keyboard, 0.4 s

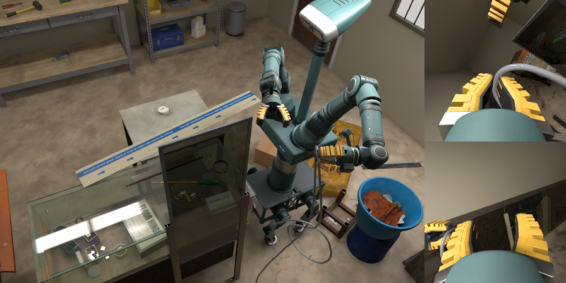R 224 817 848, -6 2 -100, -100 0 6, 61. L 379 876 754, -99 -10 -4, -10 95 30, 5. Camera 1498, 1 74 68, 100 -2 0

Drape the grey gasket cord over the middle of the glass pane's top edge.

R> d7 r16 w93 i5 q1 x1 L> a58 r53 s44 k4 q7 j2 x1
